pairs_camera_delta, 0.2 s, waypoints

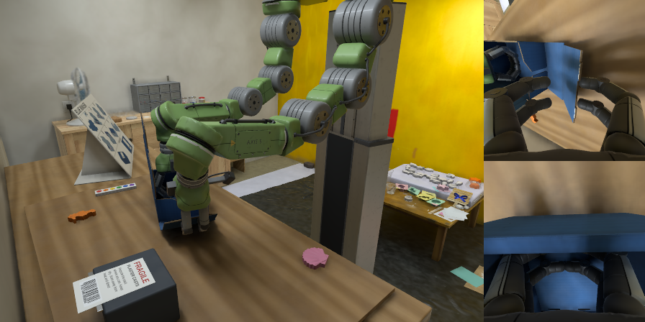R -214 111 981, 0 94 33, 95 -11 31, 0, tips 18 -7 126, 18 7 126, -18 7 126, -18 -6 126. L -121 123 722, -16 62 77, 29 78 -56, 38, tips 19 27 131, 18 -27 131, -18 -27 131, -18 29 131. Base. Camera 442, -2 -94 -34

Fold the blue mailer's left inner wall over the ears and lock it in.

R: position x=+5 y=+13 z=+7 rotation rx=+0.5 ry=+0.3 rz=-0.8 thumb thumb_x=+0 thumb_y=-1 thumb_z=+2 index index_x=+0 index_y=-1 index_z=+1 middle middle_x=+0 middle_y=-1 middle_z=+1 ring ring_x=+0 ring_y=+1 ring_z=+1 | L: position x=+6 y=+39 z=-4 rotation rx=-2.1 ry=+0.4 rz=-0.7 grip=-1 thumb thumb_x=+0 thumb_y=-1 thumb_z=+0 index index_x=+0 index_y=+0 index_z=+0 middle middle_x=+0 middle_y=-1 middle_z=+0 ring ring_x=+0 ring_y=-1 ring_z=+0 | base forward=+0 left=+0 turn_left=+0.0
